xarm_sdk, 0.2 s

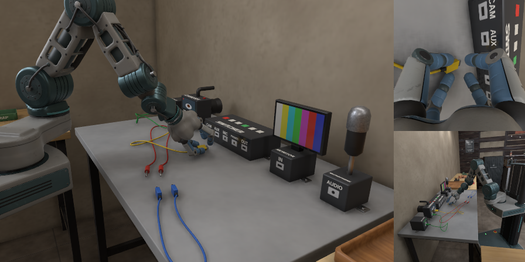R 553 -223 32, 72 -12 -69, 14 -94 30, 33, tips 0 -27 158, 26 0 157, 0 26 157, -26 0 157. Base. Camera -237 -788 391, 76 57 -31, 60 -80 0
arm.set_servo_cartesian([553.0, -223.2, 32.4, 156.1, -41.2, 24.5])
arm.set_gripper_position(177)
arm.move_thumb(0.0, -26.6, 157.7)
arm.move_index(26.2, 0.0, 157.5)
arm.move_middle(0.0, 25.7, 157.2)
arm.move_ring(-26.1, 0.0, 157.3)
base.move(0.0, 0.0, 0.0)

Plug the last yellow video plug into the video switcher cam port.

arm.set_servo_cartesian([554.9, -215.9, 30.1, 148.5, -37.5, 28.9])
arm.set_gripper_position(175)
arm.move_thumb(0.0, -26.5, 157.8)
arm.move_index(26.5, 0.0, 157.6)
arm.move_middle(0.0, 26.0, 157.3)
arm.move_ring(-26.5, 0.0, 157.5)
base.move(-0.1, 0.0, 0.0)
